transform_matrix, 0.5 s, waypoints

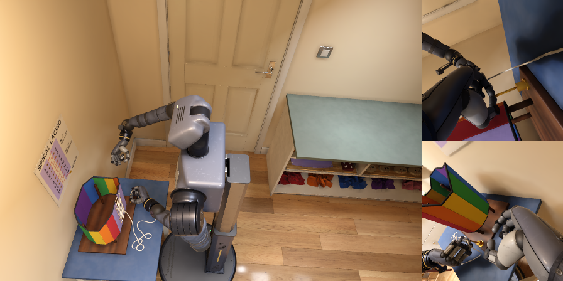R 450 -264 163, -48 79 -37, 87 38 -31, 6, tips 18 32 106, 18 63 108, 6 44 74, -10 40 66, -21 39 59. L 398 -121 89, 94 -7 -32, 7 100 -4, 0, tips 18 -37 106, 19 -52 107, 7 -45 66, -10 -42 58, -22 -41 53. Base. Camera 46 649 1600, -4 -61 -79, -100 -3 7
right matrix: 0.100 0.871 -0.482 0.450 0.474 0.384 0.792 -0.264 0.875 -0.307 -0.375 0.163; gripper: 0.006; thumb: 0.018 0.032 0.106; index: 0.018 0.063 0.108; middle: 0.006 0.044 0.074; ring: -0.010 0.040 0.066; little: -0.021 0.039 0.059
left matrix: -0.326 0.067 0.943 0.398 -0.012 0.997 -0.075 -0.121 -0.945 -0.036 -0.324 0.089; gripper: 0.000; thumb: 0.018 -0.037 0.106; index: 0.019 -0.052 0.107; middle: 0.007 -0.045 0.066; ring: -0.010 -0.042 0.058; little: -0.022 -0.041 0.053
base: 0.000 0.000 0.000

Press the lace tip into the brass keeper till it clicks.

right matrix: 0.099 0.872 -0.479 0.450 0.474 0.382 0.793 -0.264 0.875 -0.306 -0.376 0.163; thumb: 0.018 0.031 0.106; index: 0.019 0.062 0.108; little: -0.022 0.039 0.059
left matrix: -0.326 0.066 0.943 0.399 -0.013 0.997 -0.074 -0.121 -0.945 -0.036 -0.324 0.073; thumb: 0.018 -0.040 0.105; index: 0.019 -0.049 0.106; ring: -0.011 -0.042 0.058; little: -0.021 -0.041 0.053
